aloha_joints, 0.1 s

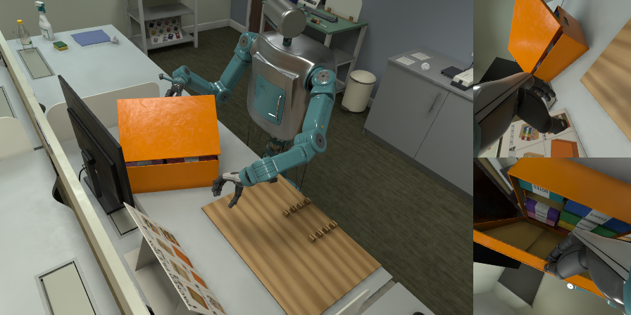R joints 26 12 5 111 68 -66 155, 583 -163 1074, 69 56 46, 16 50 -85, 0, tips 15 41 123, 20 54 125, 3 53 125. L joints 69 36 -28 49 82 -83 -97, 645 352 953, 39 1 -92, -7 100 -2, 55, tips 15 -12 124, 21 -82 125, 4 -82 125. Torso joints 294. Base. Camera 1168 1003 1862, -50 -58 -65, -79 61 7
[1.208, 0.627, -0.491, 0.850, 1.427, -1.445, -1.699, 0.57, 0.015, -0.012, 0.124, 0.021, -0.082, 0.125, 0.004, -0.082, 0.125, 0.456, 0.206, 0.089, 1.934, 1.183, -1.160, 2.710, 0.00, 0.015, 0.041, 0.123, 0.020, 0.054, 0.125, 0.003, 0.053, 0.125, 0.294, 0.000, 0.000, 0.000]

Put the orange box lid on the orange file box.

[1.209, 0.627, -0.491, 0.848, 1.426, -1.445, -1.699, 0.58, 0.015, -0.012, 0.124, 0.021, -0.081, 0.125, 0.004, -0.082, 0.125, 0.359, 0.221, 0.144, 1.853, 1.386, -1.101, 2.516, 0.00, 0.019, 0.073, 0.106, 0.020, 0.029, 0.112, 0.005, 0.040, 0.117, 0.294, 0.000, 0.000, 0.000]
